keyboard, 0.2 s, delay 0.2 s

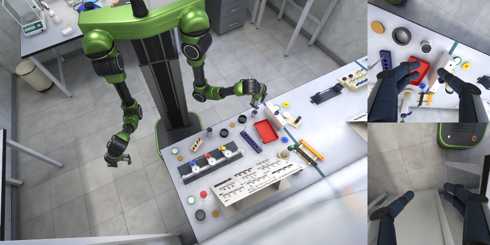R -478 1095 350, 1 100 0, 95 -1 32, 59, tips 0 -39 146, 12 38 147, -12 38 147. L 353 1060 691, 20 98 -5, 76 -12 64, 34, tips 0 26 145, 12 -25 146, -12 -25 146. Base. Camera 1218, -9 87 48, 99 10 0

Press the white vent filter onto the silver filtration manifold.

R> d1 L> d1 f1 x1 B -12 48 4.9
